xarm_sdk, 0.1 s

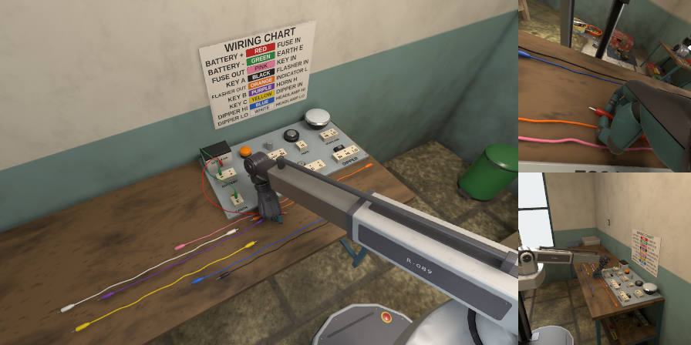R 606 210 -5, 3 -25 -97, -97 23 -8, 0, tips 18 37 104, 19 58 103, 6 32 75, -8 29 68, -16 30 59. Base. Camera 158 450 841, 61 -23 -76, -39 -92 -3
arm.set_servo_cartesian([606.3, 209.7, -5.1, -175.0, -13.6, -104.6])
arm.set_gripper_position(0)
arm.move_thumb(17.9, 36.8, 103.6)
arm.move_index(19.3, 57.7, 103.0)
arm.move_middle(6.5, 32.2, 74.6)
arm.move_ring(-8.0, 28.7, 68.0)
arm.move_little(-16.2, 30.4, 58.8)
base.move(0.0, 0.0, 0.0)

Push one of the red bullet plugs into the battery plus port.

arm.set_servo_cartesian([606.4, 209.8, 6.4, -174.9, -13.3, -104.8])
arm.move_thumb(18.5, 46.2, 98.5)
arm.move_index(21.0, 48.2, 97.9)
arm.move_middle(6.5, 32.0, 71.8)
arm.move_ring(-8.1, 28.5, 64.8)
arm.move_little(-16.2, 30.9, 57.7)
base.move(0.0, -0.2, 0.0)
